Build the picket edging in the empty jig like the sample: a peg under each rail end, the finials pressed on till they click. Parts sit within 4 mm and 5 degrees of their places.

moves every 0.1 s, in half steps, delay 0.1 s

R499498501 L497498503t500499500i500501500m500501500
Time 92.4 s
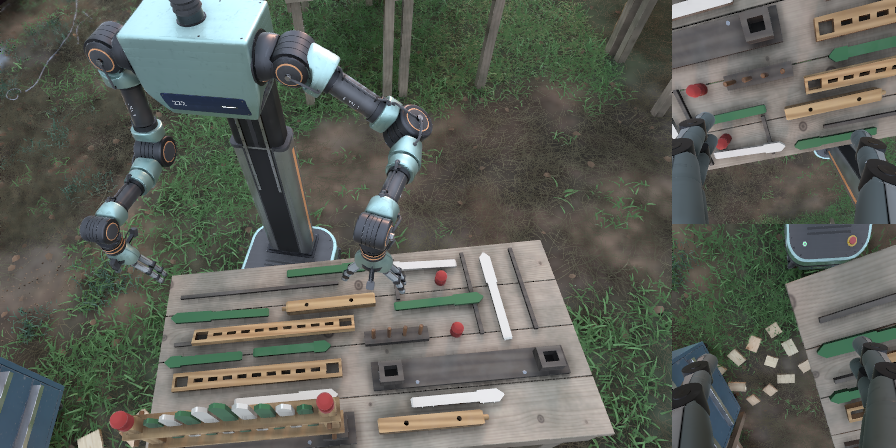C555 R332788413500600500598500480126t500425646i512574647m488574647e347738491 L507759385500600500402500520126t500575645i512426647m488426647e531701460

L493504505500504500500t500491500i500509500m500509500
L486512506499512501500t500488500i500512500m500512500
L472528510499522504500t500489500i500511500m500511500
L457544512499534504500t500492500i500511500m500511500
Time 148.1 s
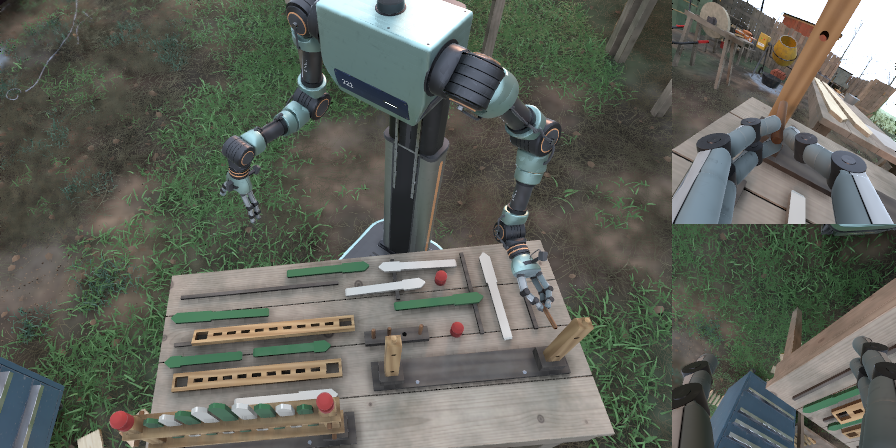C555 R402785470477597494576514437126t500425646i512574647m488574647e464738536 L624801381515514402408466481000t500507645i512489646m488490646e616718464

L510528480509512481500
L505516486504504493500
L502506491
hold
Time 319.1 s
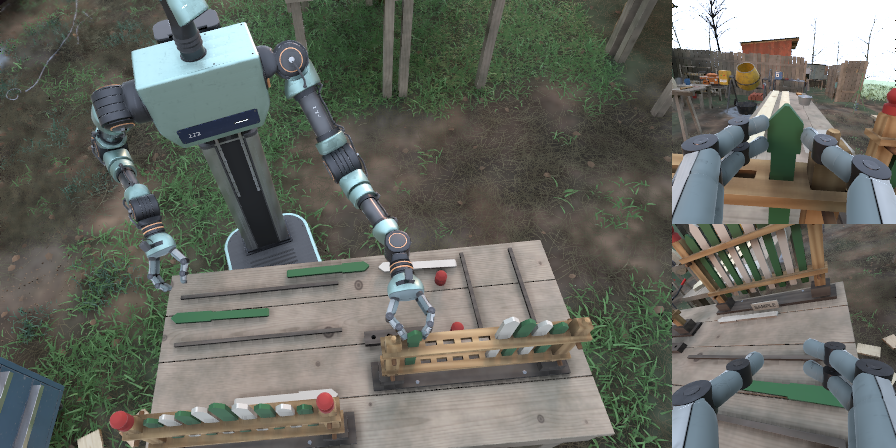C555 R365780399536548420407525473038t500472645i512527646m488526646e299750512 L529754348509499400400499491032t500526645i512477647m488476646e488748477

hold
hold
Li500498500m500499500
Lt500501500m500499500
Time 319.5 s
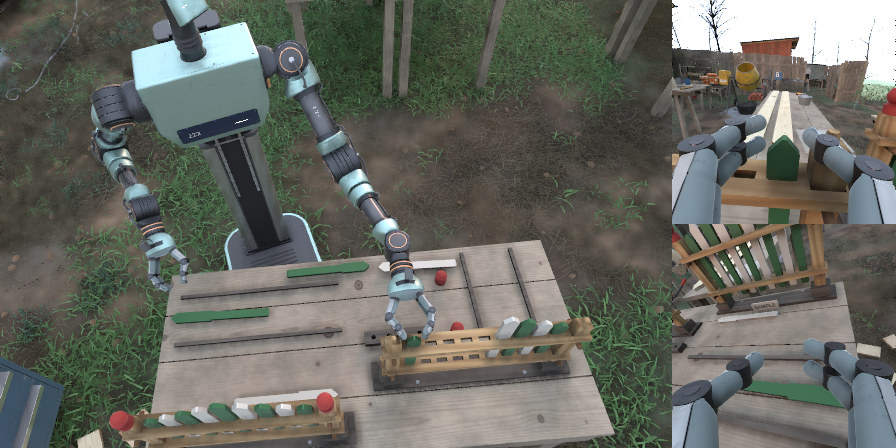C555 R365780399536548420407525473038t500472645i512527646m488526646e299750512 L529754348509499400400499491035t500527646i512475647m488475646e488748477

L499496507m500499500
L498496514m500499500
L497496527
L496494537
L494494548501502499500
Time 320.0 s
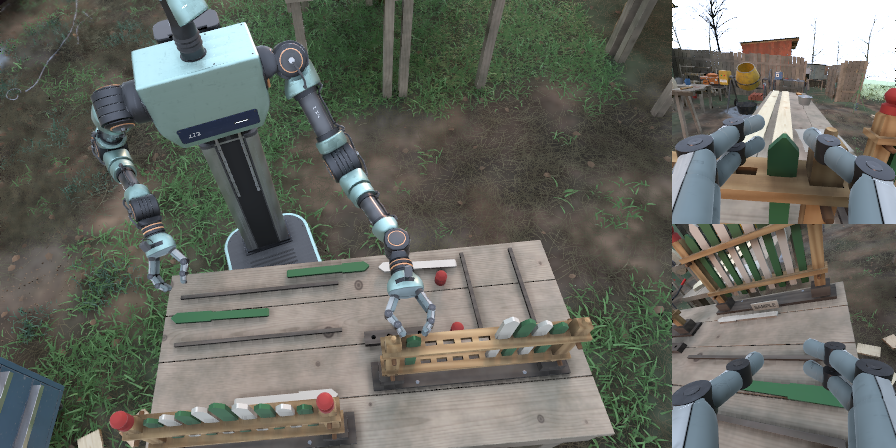C555 R365780399536548420407525473038t500472645i512527646m488526646e299750512 L529754351509499400400499491037t500528646i512473647m488474646e488751482

L490500556504506493500
L479522562516518479500
L468546565529530465500
L465566565537538456500
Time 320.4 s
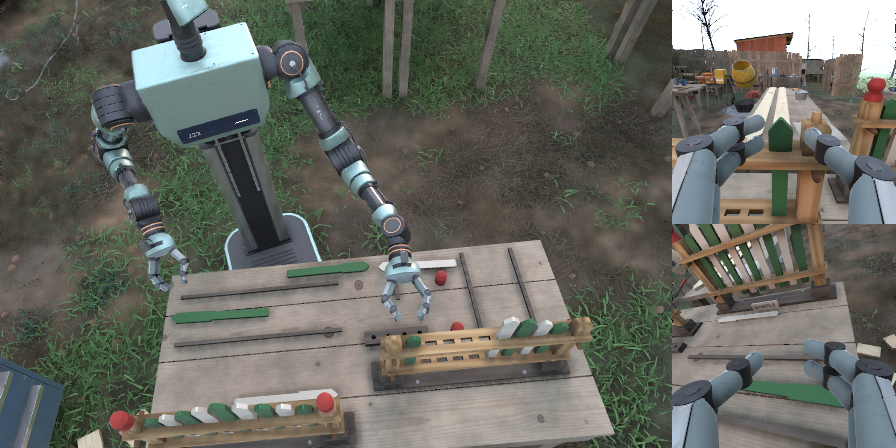C555 R365780399536548420407525473038t500472645i512527646m488526646e299750512 L525757363501507400400510500037t500528646i512473647m488473646e491756495

L465574563540540456500
L467582567543542455500
L468582571546542455500
L473582575546542458500
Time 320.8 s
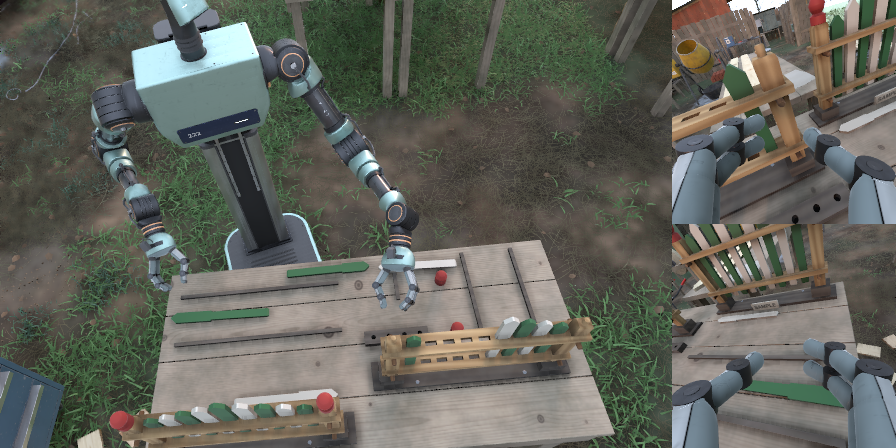C555 R365780399536548420407525473038t500472645i512527646m488526646e299750512 L518774377480539410413536534037t500528646i512473647m488473646e495756502

L476582581548542459500
L479578586548540459500
L482574592548542459500
L482570594548544459500
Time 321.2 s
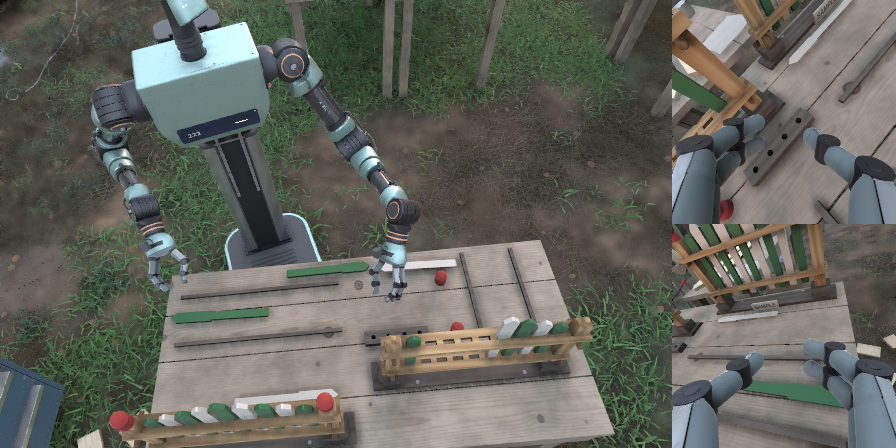C555 R365780399536548420407525473038t500472645i512527646m488526646e299750512 L513792395474572436441541570037t500528646i512473647m488473646e495757505

L484566599549544461500
L484556596546540464500
L486544590544536467500
L487532577538532473500
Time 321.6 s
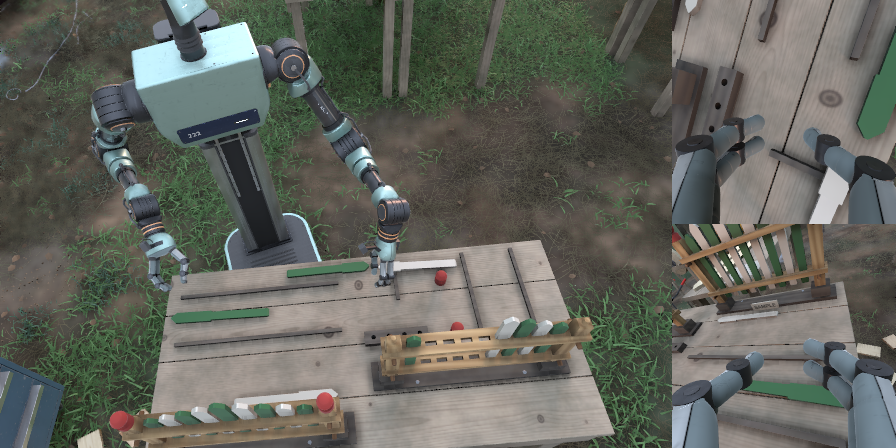C555 R365780399536548420407525473038t500472645i512527646m488526646e299750512 L510806416484594471475525594037t500528646i512473647m488473646e490760506

L489522560532524480500
L491514546523518486500
L494506530517512491500
L498502517
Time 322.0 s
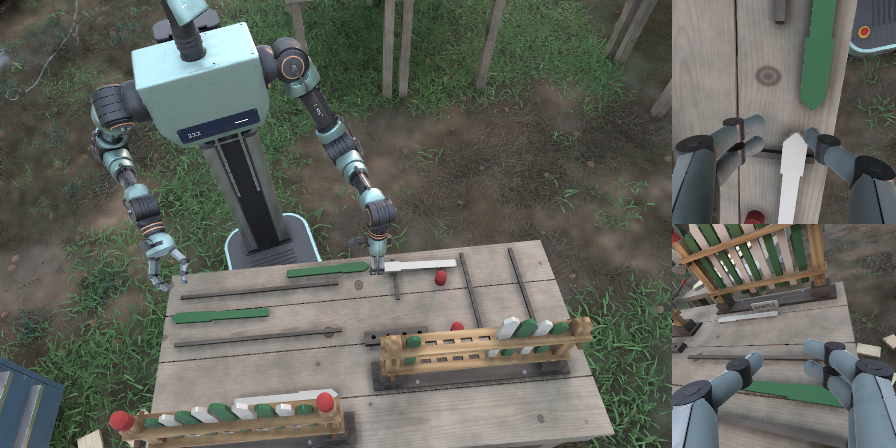C555 R365780399536548420407525473038t500472645i512527646m488526646e299750512 L509811428494600493494507600037t500528646i512473647m488473646e485762506

hold
hold
hold
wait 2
L499498499
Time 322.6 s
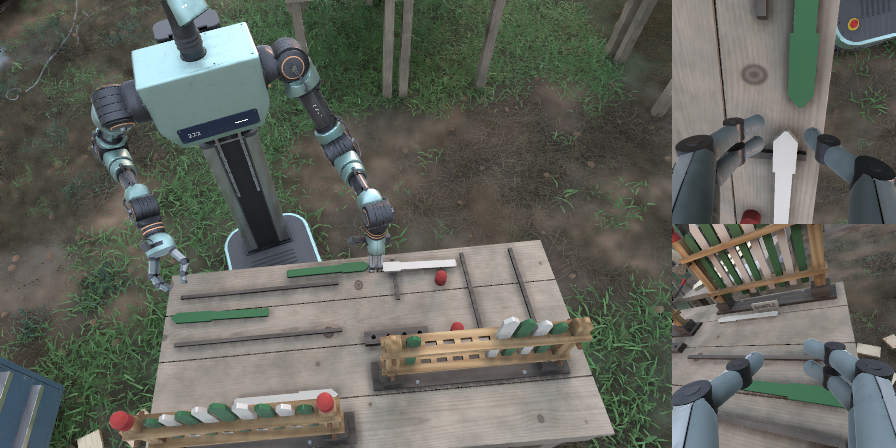C555 R365780399536548420407525473038t500472645i512527646m488526646e299750512 L509811429495600495495505600037t500528646i512473647m488473646e484762506

hold
hold
hold
B501504500
B504515501
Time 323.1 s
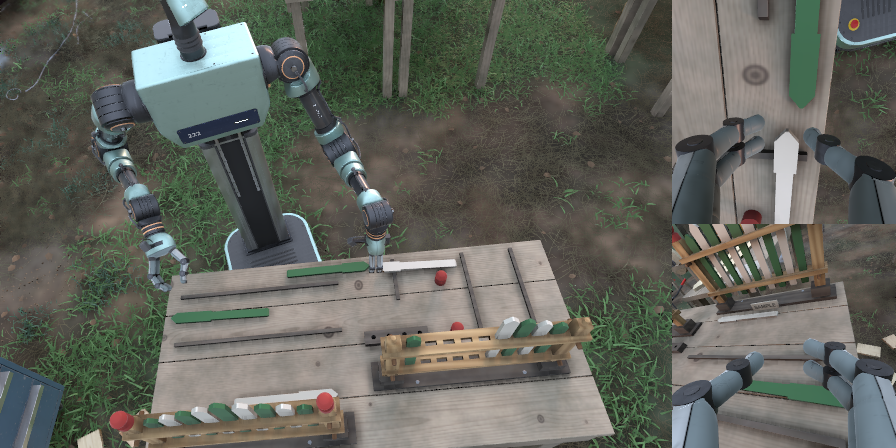C555 R365780399536548420407525473038t500472645i512527646m488526646e299750512 L509811429495600495495505600037t500528646i512473647m488473646e484762506

B508526502
B509530502
B506521502
hold
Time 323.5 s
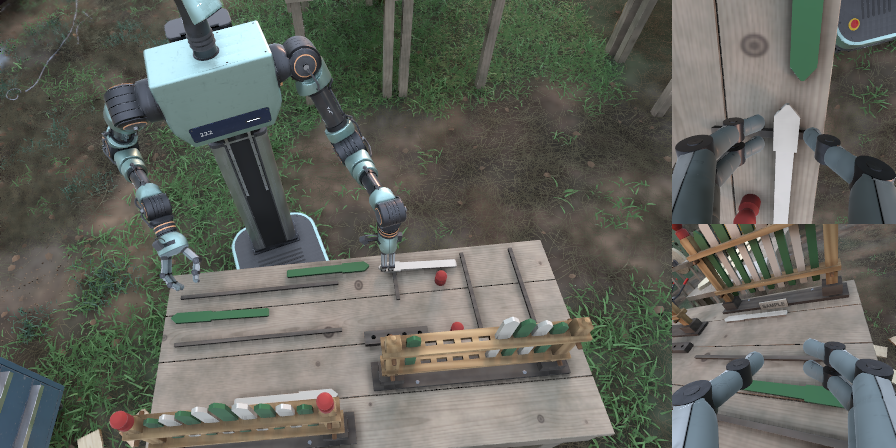C555 R378780399536549420407524473038t500472645i512527646m488526646e311750512 L522812430494600495495505600037t500528646i512473647m488473646e496762507

hold
hold
hold
hold
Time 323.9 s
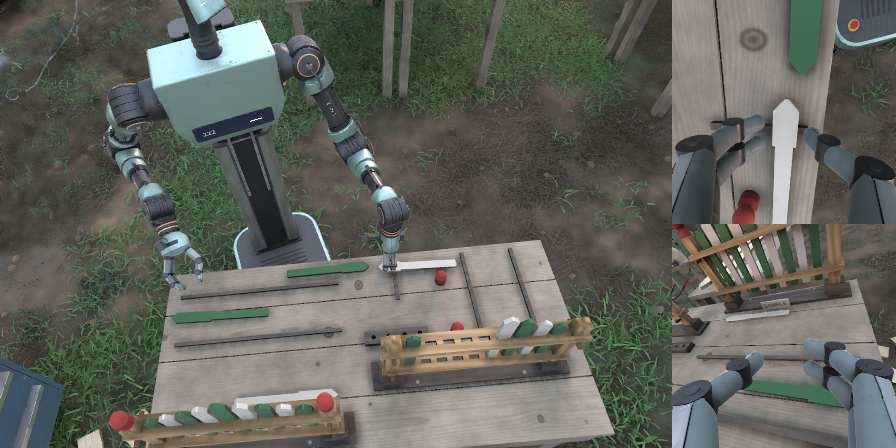C555 R375780400537548420407525473038t500472645i512527646m488526646e310750512 L519810430495600495495505600037t500528646i512473647m488473646e495763507

hold
hold
hold
hold
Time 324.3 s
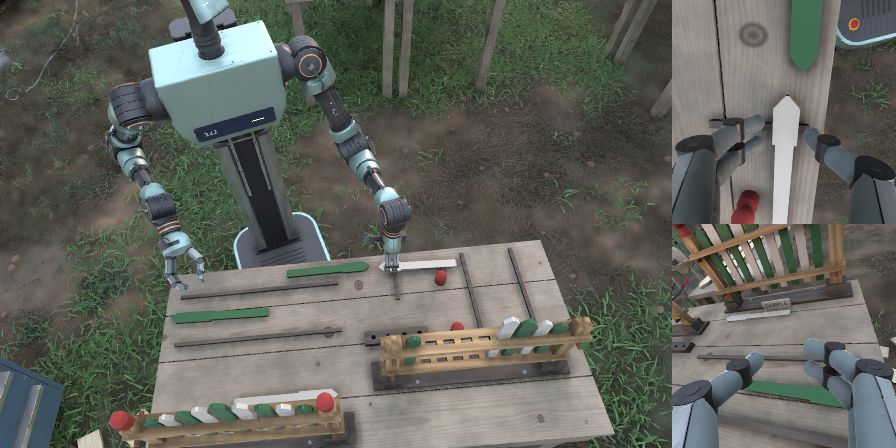C555 R377780399536548420407525473038t500472645i512527646m488526646e310750512 L521811430495600495494505600037t500528646i512473647m488473646e495762507

hold
L499508501t500504500i500496500m500496500
L499520501503500500500t500505500i500495500m500495500
L497536503
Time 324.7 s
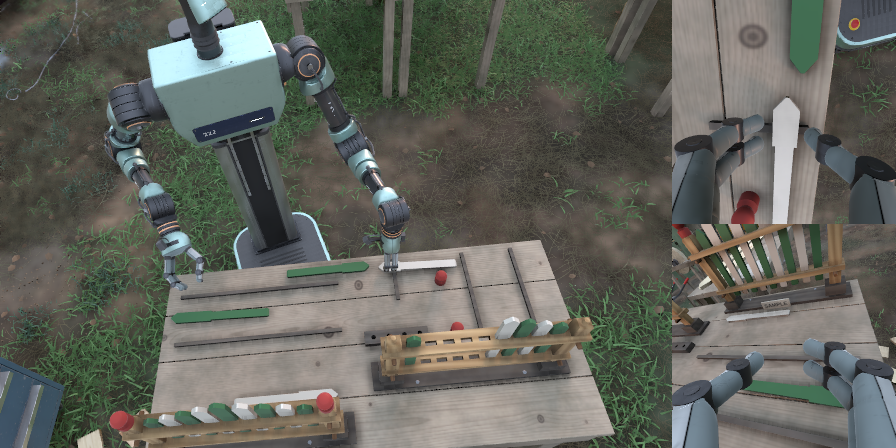C555 R376780399536548420407525473038t500472645i512527646m488526646e310750512 L520813430495600496494504600043t500531646i512471647m488471647e494763506

L497544500
L497542503
L499528501500500500500
L500518503
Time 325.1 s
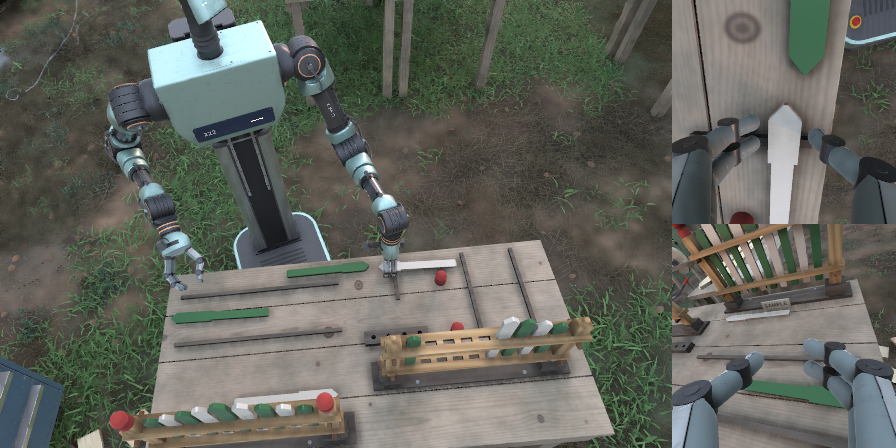C555 R376780399536548420407525473038t500472645i512527646m488526646e310750512 L520821430495600497494503600047t500532646i512469647m488469647e493763506

L500510500
hold
hold
hold
Lt500492500i500509500m500508501
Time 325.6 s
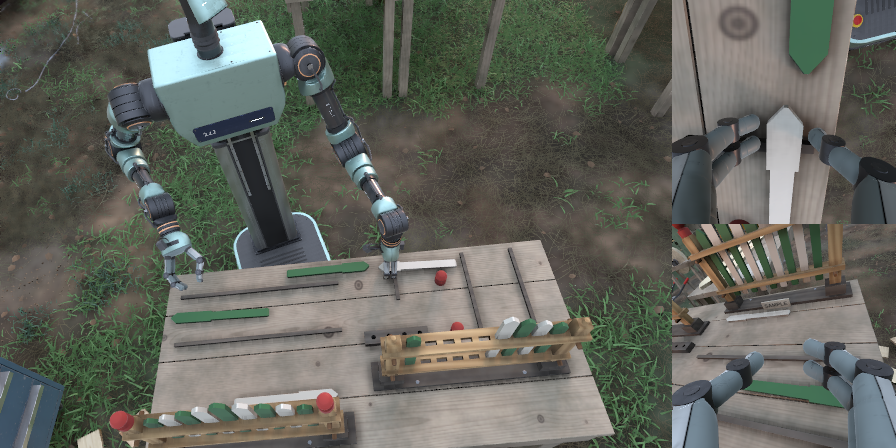C555 R376780399536548420407525473038t500472645i512527646m488526646e310750512 L520823430495600496495503600046t500532646i512469647m488469646e492763505

Lt500488500i500512500m500511501
Lt500494500i500504500m500505500
Lt500493498i500505498m500507498
Lt500486495i500512496m500511497
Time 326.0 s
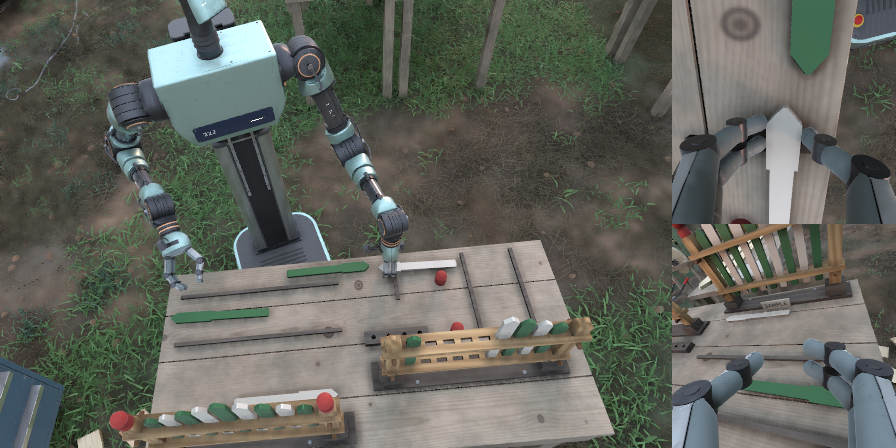C555 R376780399536548420407525473038t500472645i512527646m488526646e310750512 L520823430495600496495504600032t500524645i512475647m488475647e492763505

Lt500478491i500519494m500517495
L500498503t500478491i500519494m500517495
L500490503t500478491i500519494m500517495
L500480503
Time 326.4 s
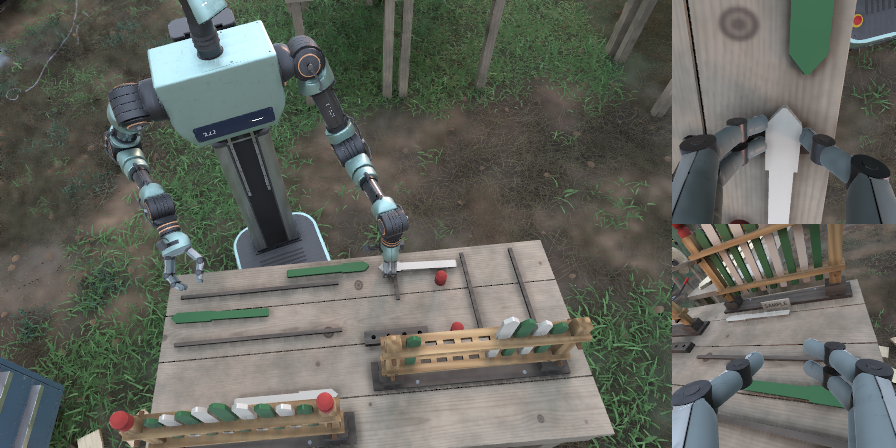C555 R376780399536548420407525473038t500472645i512527646m488526646e310750512 L520822430495600497495503600028t500522645i512477646m488477646e492763506

L500468503
L501456496497498500500
L505440486494492500500
L511426470486480501500
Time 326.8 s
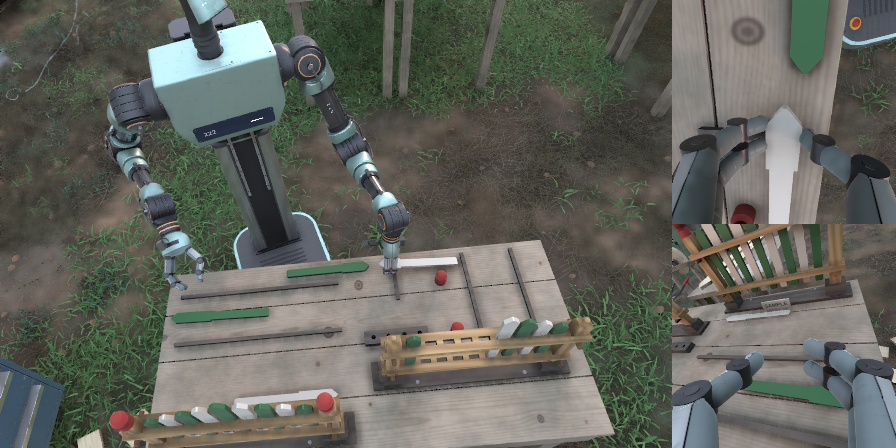C555 R376780400536548420407525473038t500472645i512527646m488526646e310750512 L520814429495600494492505600028t500522645i512477646m488477646e494763506

L517412448476468503500
L521408432471460506500
L522404422465454509500
L519406420462454512500
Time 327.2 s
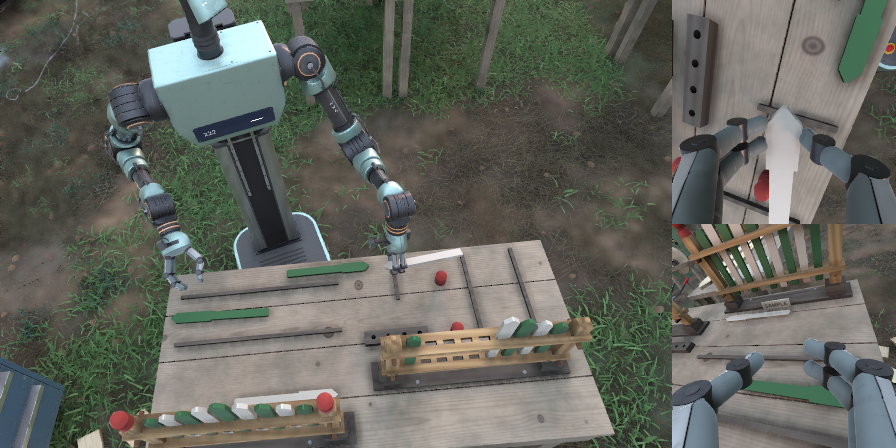C555 R376780399536548420407525473038t500472645i512527646m488526646e310750512 L524795415496596474465523591028t500522645i512477646m488477646e500759503

L519404420460454515500
L517404421458456516500
L516404423458458519500
L515402427457460523500
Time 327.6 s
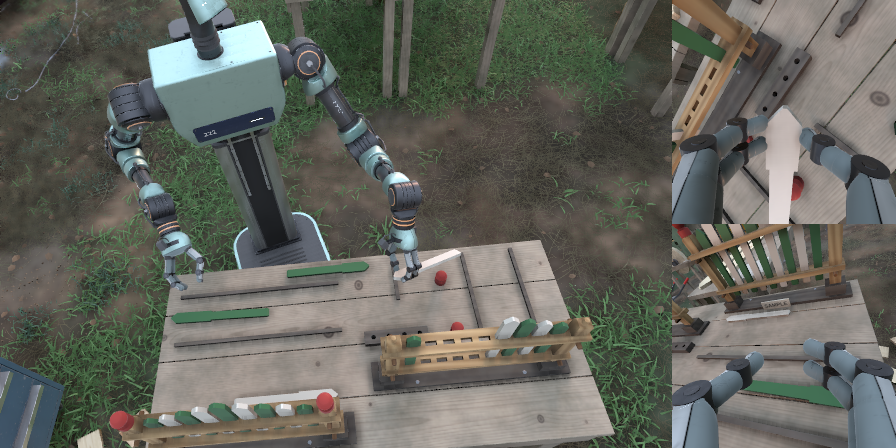C555 R376780399536548420407525473038t500472645i512527646m488526646e310750512 L528775397498584446436540565028t500522645i512477646m488477646e505755498

L515398430456464525500
L514394431455466526500
L515394436455468529500
L514394440456472530500
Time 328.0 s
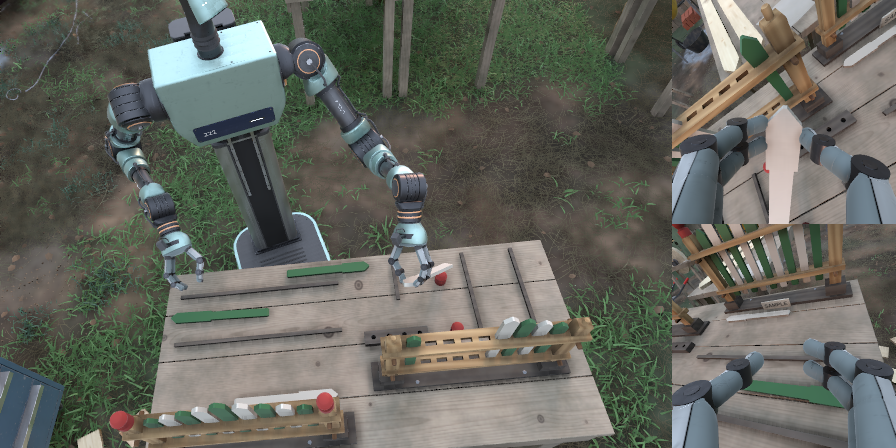C555 R376780399536548420407525473038t500472645i512527646m488526646e310750512 L531754382500563422415541533028t500522645i512477646m488477646e508752495

L516388444455472532500
L514386448452476532500
L515386454452478532500
L515386460452482532500
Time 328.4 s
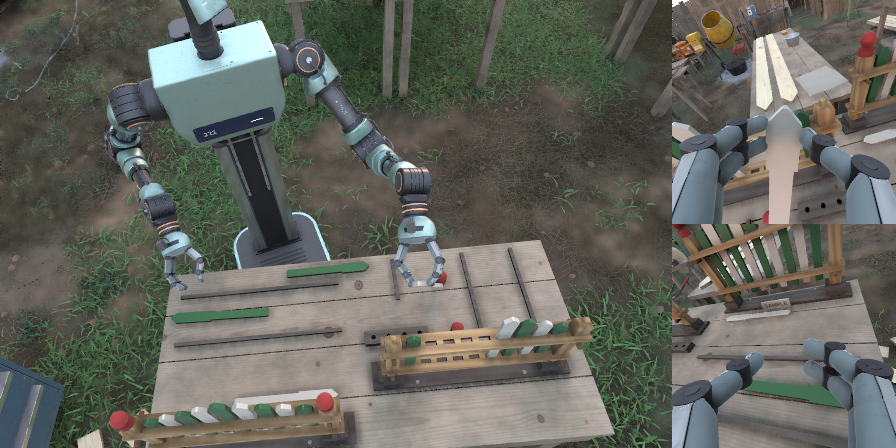C555 R376780399536548420407525473038t500472645i512527646m488526646e310750512 L535729370504534406403525505028t500522645i512477646m488477646e509749490

L514394464455486529500
L514408470460488526500
L511426473467490521500
L509446475474492514500
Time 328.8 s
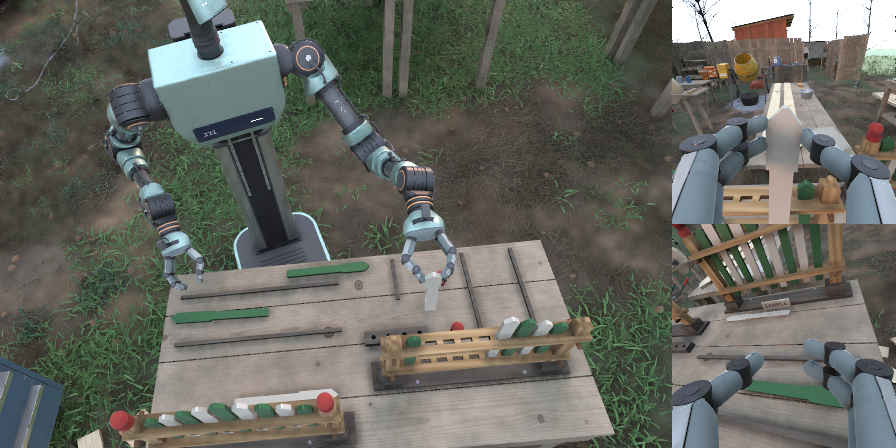C555 R376780399536548420407525473038t500472645i512527646m488526646e310750512 L538711363508510401400507493028t500522645i512477646m488477646e509746486

L506474478485496508500
L502490486492498503500
L501496496
hold
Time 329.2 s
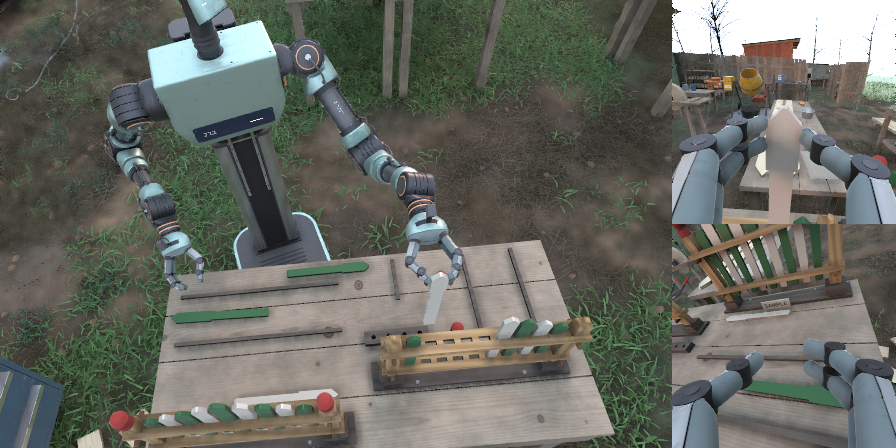C555 R376780399536548420407525473038t500472645i512527646m488526646e310750512 L539706359510500401401500490028t500522645i512477646m488477646e507745481

hold
hold
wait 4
L500500492499500501500
L500502479
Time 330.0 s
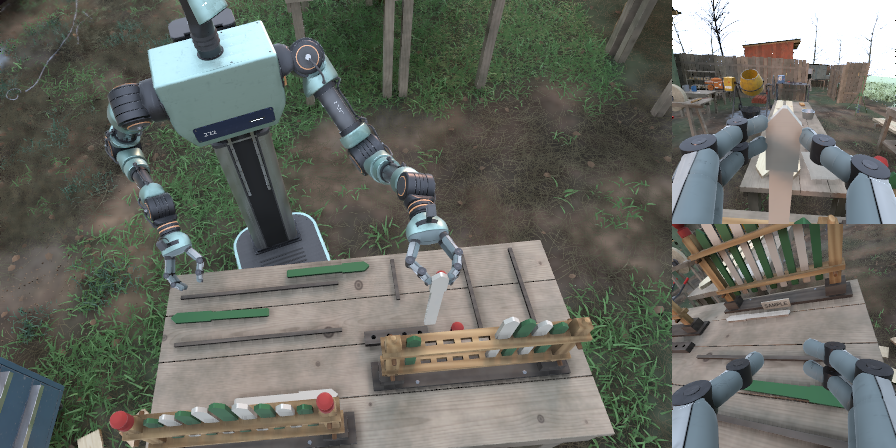C555 R376780399536548420407525473038t500472645i512527646m488526646e310750512 L539706359510500401401500490028t500522645i512477646m488477646e507745481

L501504463
L501508455500498500500
L500514462
L499520480
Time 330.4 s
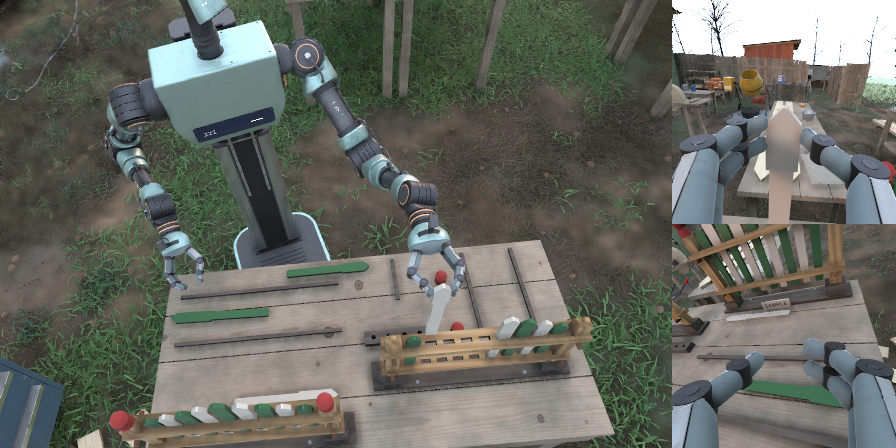C555 R376780399536548420407525473038t500472645i512527646m488526646e310750512 L539708350511500401401499489028t500522645i512477646m488477646e504742474

L500520494
L500520500
L500528503
L499540501
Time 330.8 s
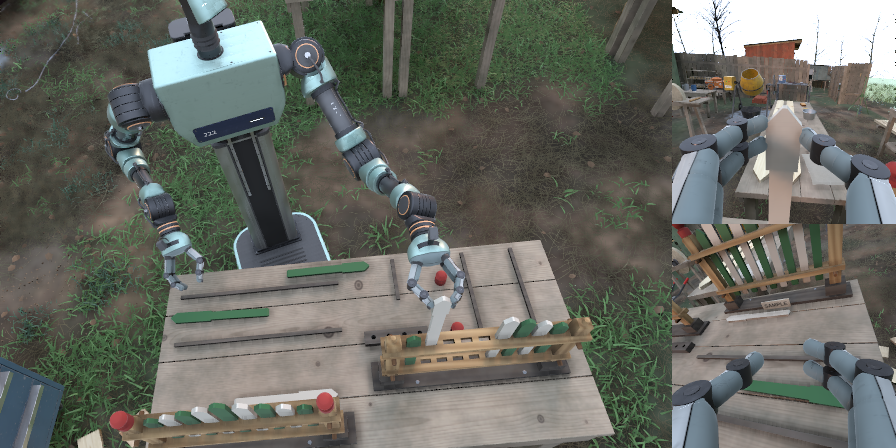C555 R376780400536548420407525473038t500472645i512527646m488526646e310750512 L539712348511500401401500489028t500522645i512477646m488477646e503742474

L499562501
L499578501
L500588503
L499590501
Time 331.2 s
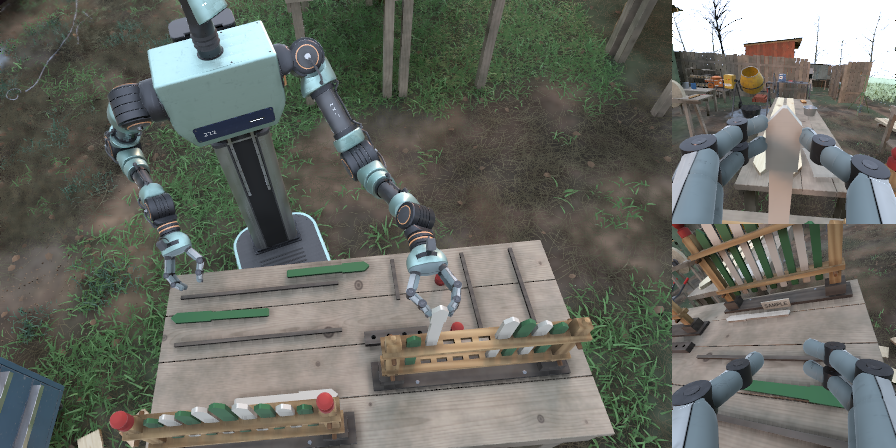C555 R376780399536548420407525473038t500472645i512527646m488526646e310750512 L539727348511500401401500489028t500522645i512477646m488477646e500746477

L497582503
L497568503
L500548503
L500530503
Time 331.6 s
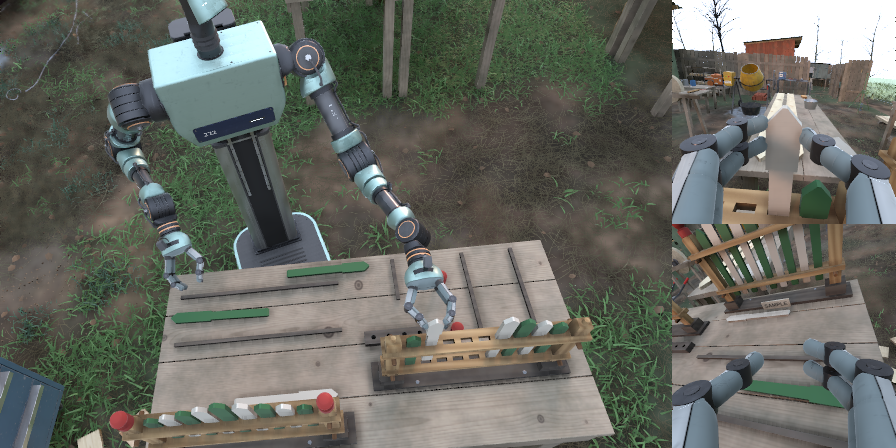C555 R376780399536548420407525473038t500472645i512527646m488526646e310750512 L539743348511500401401499489028t500522645i512477646m488477646e498748478

L499520501
L499522501
L499528501
L499532501
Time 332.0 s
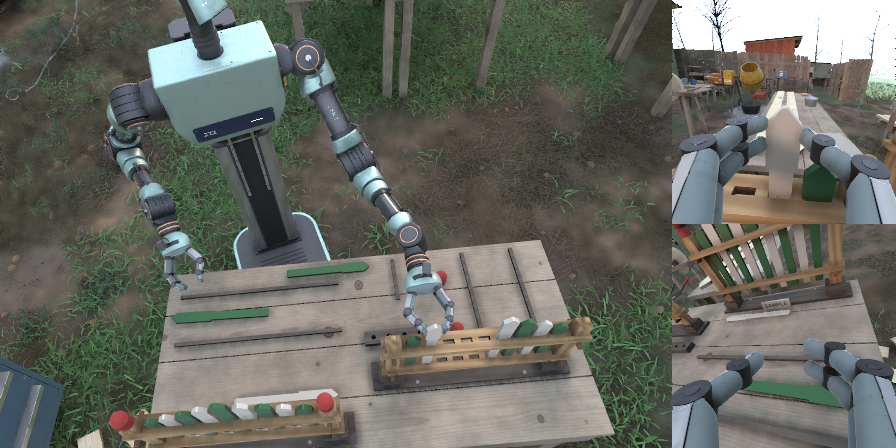C555 R376780399536548420407525473038t500472645i512527646m488526646e310750512 L539749348511500401401500489028t500522645i512477646m488477646e498748478

L499526501
L499516501
hold
hold
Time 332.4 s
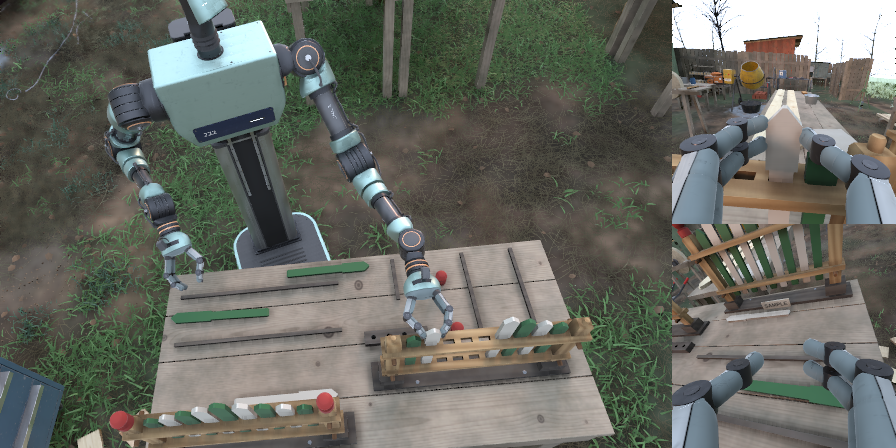C555 R376780399536548420407525473038t500472645i512527646m488526646e310750512 L539754348511500401401500489028t500522645i512477646m488477646e498748478

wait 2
Lt500483494i500515495m500513496
Lt500494498i500505499m500504499
Lt500501500i500499500m500499500
Lt500502500i500498500m500498500
L500498503t500502500i500497500m500497500
Lm500498500
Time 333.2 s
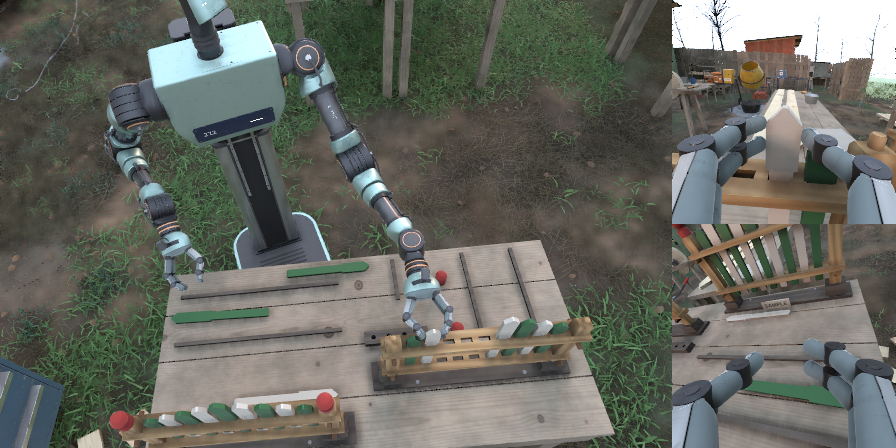C555 R376780399536548420407525473038t500472645i512527646m488526646e310750512 L539754348511500401401500489033t500525645i512475646m488475646e498748477

Li500499500
L498496509t500501500
L497496516t500502500
L497496527i500499500
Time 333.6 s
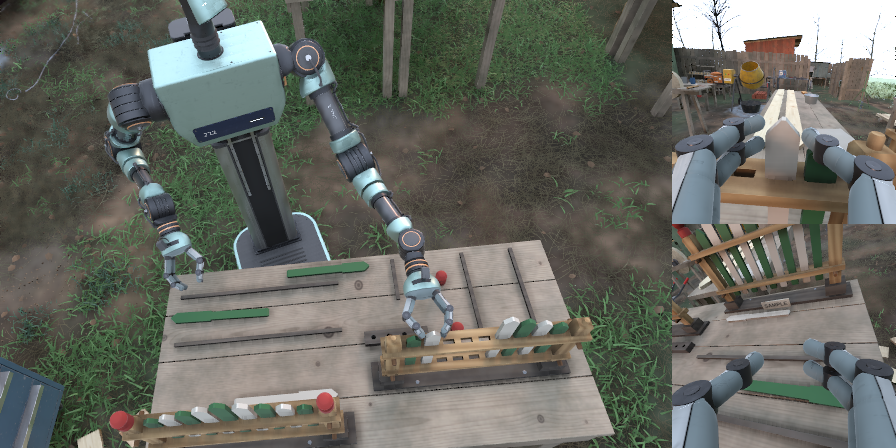C555 R376780399536548420407525473038t500472645i512527646m488526646e310750512 L539754349511500401401500489035t500526645i512474647m488474646e497749479

L496494534
L494494546
L490498553503502503500
L480522560512506508500
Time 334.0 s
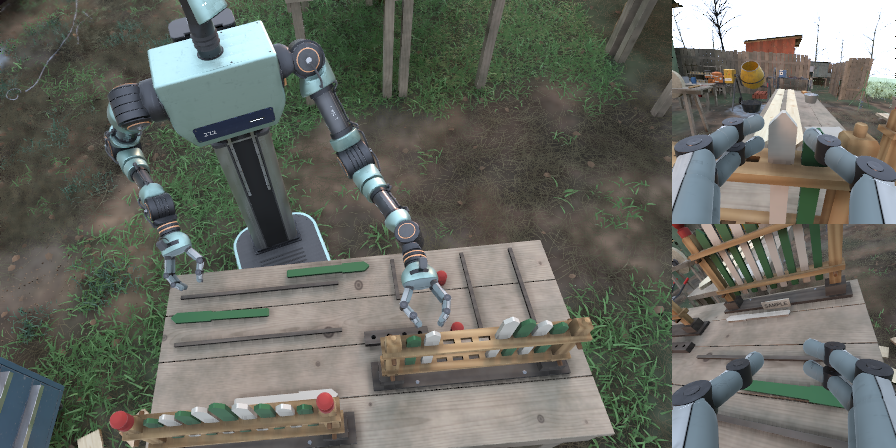C555 R376780399536548420407525473038t500472645i512527646m488526646e310750512 L538754358511501401401499489037t500528645i512473647m488474646e498755488

L471546562521510516500
L461572561532510527500
L457582556538508532500
L455594559546502539500
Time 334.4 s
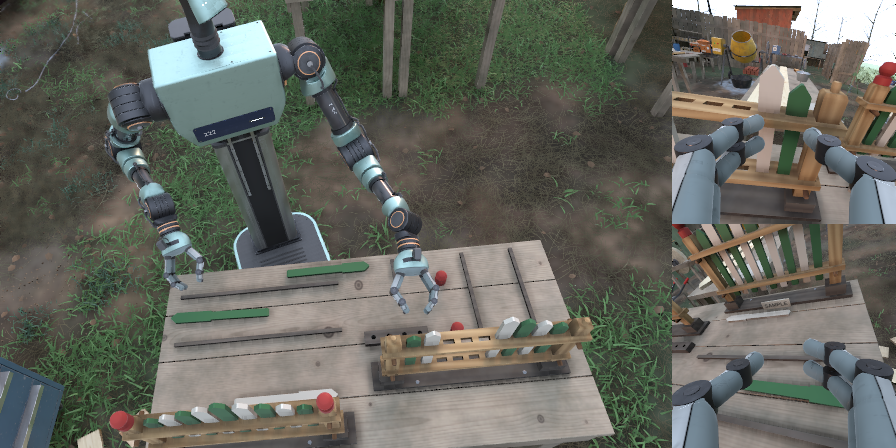C555 R376780400536548420407525473038t500472645i512527646m488526646e310750512 L530768370502523403401484494037t500528645i512473647m488474646e498760500

L458592559549494541500
L461590564553484543500
L462584568554478541500
L467574572551468539500
